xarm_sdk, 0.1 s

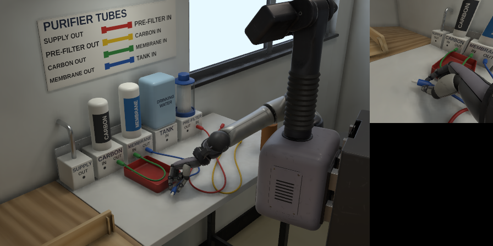R 426 -74 31, -4 64 -76, 100 5 -1, 3, tips 13 27 104, 16 48 106, 5 38 53, -9 36 47. Base. Camera -151 869 767, 45 -79 -42, -87 -49 -1
arm.set_servo_cartesian([426.4, -74.5, 31.3, -179.5, -40.1, 92.5])
arm.set_gripper_position(34)
arm.move_thumb(13.1, 27.0, 104.2)
arm.move_index(16.1, 48.1, 105.7)
arm.move_middle(5.2, 37.5, 52.9)
arm.move_ring(-8.6, 35.6, 47.3)
base.move(0.0, 0.0, 0.0)

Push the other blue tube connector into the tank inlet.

arm.set_servo_cartesian([443.7, -111.3, 65.6, -177.4, -40.2, 84.1])
arm.set_gripper_position(6)
arm.move_thumb(14.1, 38.2, 101.1)
arm.move_index(15.4, 36.0, 101.6)
arm.move_middle(5.2, 37.5, 52.8)
arm.move_ring(-8.5, 35.6, 47.2)
base.move(0.2, 0.0, 0.0)
